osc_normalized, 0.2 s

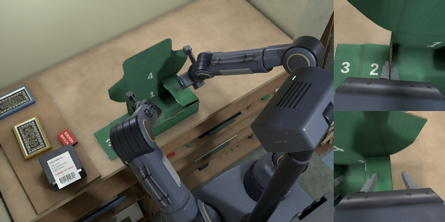R 512 -106 104, 45 1 -89, 1 -100 0, 70. L 515 116 18, 46 0 -89, 0 -100 0, 3. Base. Camera -183 433 1239, 46 -30 -83, -55 -83 -1

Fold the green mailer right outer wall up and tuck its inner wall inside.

[0.013, -0.004, -0.080, 0.000, 0.000, 0.000, -0.27, 0.000, 0.000, 0.000, 0.000, 0.000, 0.000, 0.99, 0.000, 0.000, 0.000]
